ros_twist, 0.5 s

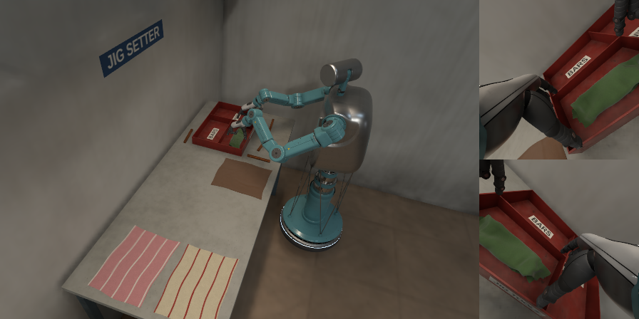R 607 -93 114, 0 -1 -100, 100 1 0, 70, tips 15 -11 123, 16 105 124, 6 43 78. L 605 111 114, 0 0 -100, -100 -1 0, 71, tips 16 12 123, 16 -105 123, 6 -44 74. Base. Camera 169 1612 1292, 20 -73 -66, -95 -31 6

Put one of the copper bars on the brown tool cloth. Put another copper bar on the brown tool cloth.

right_twist: {linear: {x: -0.005, y: -0.004, z: 0.000}, angular: {x: 0.00, y: 0.00, z: 0.00}}
right_gripper: {position: 0.071}
right_thumb: {thumb_x: 0.002, thumb_y: 0.003, thumb_z: 0.000}
right_index: {index_x: 0.000, index_y: -0.002, index_z: 0.000}
right_middle: {middle_x: 0.000, middle_y: -0.001, middle_z: -0.009}
left_twist: {linear: {x: 0.003, y: 0.001, z: 0.000}, angular: {x: 0.00, y: 0.00, z: 0.00}}
left_gripper: {position: 0.069}
left_thumb: {thumb_x: 0.000, thumb_y: 0.000, thumb_z: 0.002}
left_index: {index_x: 0.000, index_y: 0.002, index_z: 0.002}
left_middle: {middle_x: 0.000, middle_y: 0.000, middle_z: 0.000}
cmd_vel: {linear: {x: 0.000, y: 0.000}, angular: {z: 0.000}}
